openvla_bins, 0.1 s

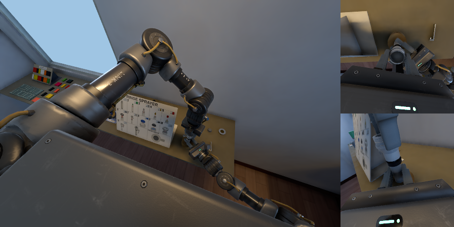R 114 163 728, -54 -57 62, 84 -45 32, 24. L 116 121 663, 0 59 81, 81 47 -34, 41. Camera 1602, 0 -58 -81

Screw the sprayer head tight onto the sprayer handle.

128 128 128 128 128 128 1 128 128 128 128 152 162 72
